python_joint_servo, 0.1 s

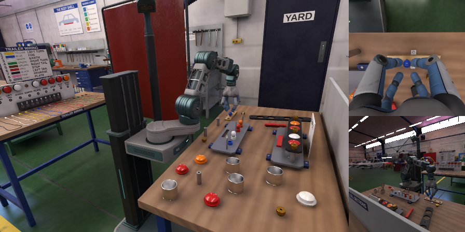R joints -35 -40 27 88 0 65 31, 306 506 68, 0 0 -100, 71 70 0, 36, tips 0 -27 157, 27 0 157, 0 27 157, -27 0 157. Torso joints 539. Base. Camera 642 -802 524, -48 80 -35, 87 49 -7
arm.servo_j([-0.609, -0.698, 0.472, 1.535, -0.007, 1.136, 0.537])
arm.gripper.move(0.036)
arm.move_thumb(0.000, -0.027, 0.157)
arm.move_index(0.027, 0.000, 0.157)
arm.move_middle(0.000, 0.027, 0.157)
arm.move_ring(-0.027, 0.000, 0.157)
torso.move(0.539)
base.move(0.000, 0.000, 0.000)

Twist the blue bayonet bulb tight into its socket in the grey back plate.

arm.servo_j([-0.602, -0.708, 0.499, 1.566, -0.007, 1.075, 0.539])
arm.move_thumb(0.000, -0.028, 0.157)
arm.move_index(0.028, 0.000, 0.158)
arm.move_middle(0.000, 0.027, 0.158)
arm.move_ring(-0.028, 0.000, 0.158)
